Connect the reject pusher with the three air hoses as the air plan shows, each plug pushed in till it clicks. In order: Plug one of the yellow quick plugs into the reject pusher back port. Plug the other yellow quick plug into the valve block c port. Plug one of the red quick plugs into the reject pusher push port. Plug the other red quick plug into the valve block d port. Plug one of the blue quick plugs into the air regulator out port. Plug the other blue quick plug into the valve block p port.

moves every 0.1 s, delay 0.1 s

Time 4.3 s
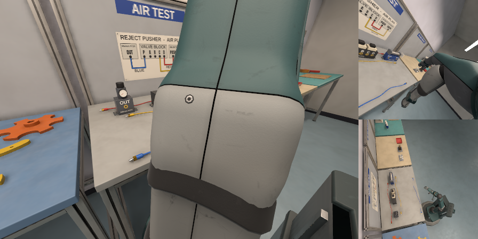C528 R532493348517588545539452579096t515488623i521606624m504606625e500542266 E456528

hold
Rm500498500
Ri498500500m500481499
Ri496500500m500456485
Ri495500500m501445462
Rm502459456
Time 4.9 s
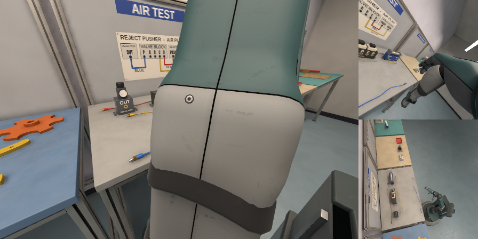C528 R532493348517588545539452579086t515488623i518605624m504572617e500542266 E456528

Ri498500500m502482469
Rm501496487
Rm500499494
Rm500500495
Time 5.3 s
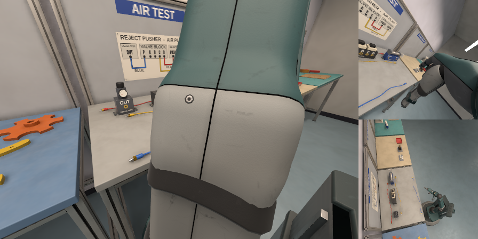C528 R532493348517588545539452579072t515488623i516605624m506544578e500542266 E456528

R500499500
R500497500e500497500
R500493500e500493499
R500489500e500489499
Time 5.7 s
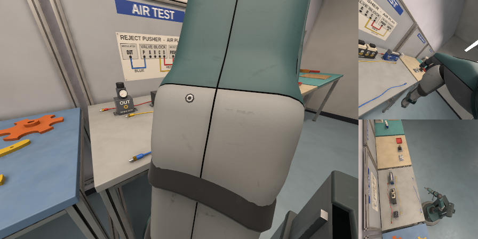C528 R532493348517588545539452579072t515488623i516605624m506544574e501543266 E456528

R500486500e500486499
R500484500e500483499
R500480500e500480500
R500477500e501478502
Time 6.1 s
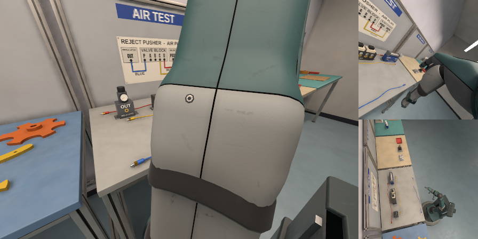C528 R532493348517588545539452579072t515488623i516605624m506544574e500543266 E456528

R500474501e503477506
R500474501e503477507
R500476500e502477505
R500478500e500478501
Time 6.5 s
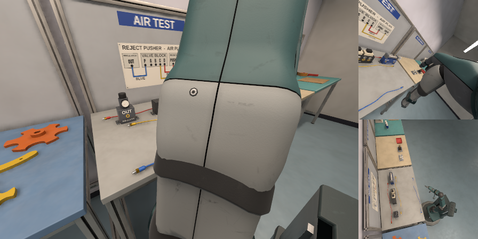C528 R532492348517588545539452579072t515488623i516605624m506544574e501543268 E456528

R500479500e499478499
R500479500e499478499
R500478500e500478500
R500477500e500478501
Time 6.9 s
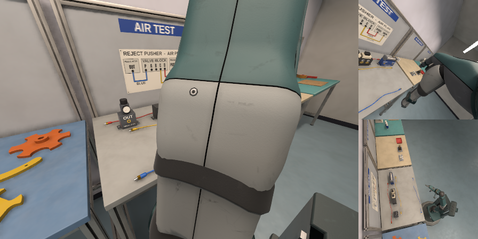C528 R532492348517588545539452579072t515488623i516605624m506544574e502543269 E456528

R500478501e500478499
R500478500e500478499
R500479500e499478498
R500478500e500478500
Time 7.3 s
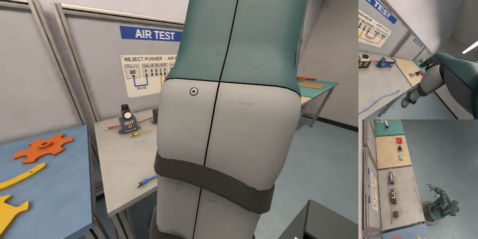C528 R532491348517588545539452579072t515488623i516605624m506544574e502543269 E456528

R500478500e500478500
R500478500e500478500
R500479500e499478498
R500477500e500478500
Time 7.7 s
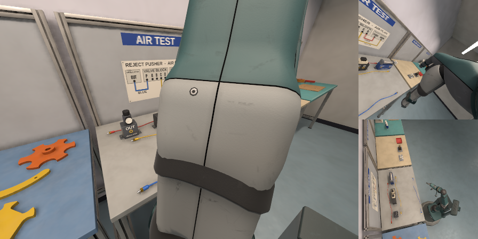C528 R532492348517588545539452579072t515488623i516605624m506544574e502543269 E456528

R500477500e500478500
R500478500e500478499
R500478500e500478500
R500478500e500478501
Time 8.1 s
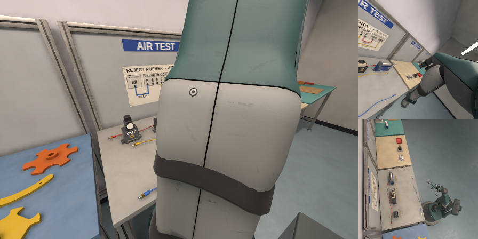C528 R532492348517588545539452579072t515488623i516605624m506544574e501543268 E456528

R500478501e500478500
R500477500e500478500
R500478500e500478499
R500480500e499479498
